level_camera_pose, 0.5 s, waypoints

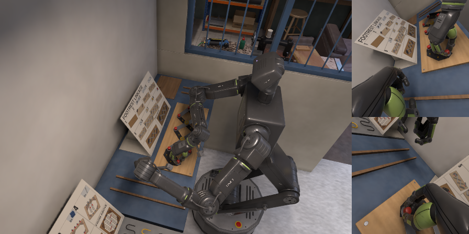R 61 1111 764, 0 100 0, -100 0 -9, 10, tips 16 34 124, 24 58 126, 6 59 125, -10 43 55, -22 42 51. L -89 1030 630, 0 100 0, 17 0 -99, 18, tips 17 -24 106, 17 -70 108, 6 -43 74, -10 -40 66, -21 -39 60. Base. Camera 1950, 3 71 70, 100 -4 0
R515778441500600500400500491010t500500500i500500500m500500500r500500500l500500500 L478758407500600500517500401018t500500500i500500500m500500500r500500500l500500500 B500500500

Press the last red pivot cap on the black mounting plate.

R515778441500600500400500490000t502521492i497487495m500490496 L478758408501600500517500402018t500501500i500499500l499499499
